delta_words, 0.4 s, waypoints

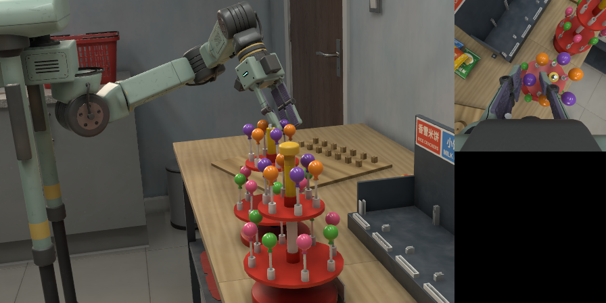R 99 299 1220, 34 84 -41, -76 -1 -65, 34. Base. Camera 544, -2 28 96, 100 6 0

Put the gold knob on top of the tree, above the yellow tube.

R up 33 away 8 tipaway 1 ccw 4 tipleft 1 B500500500
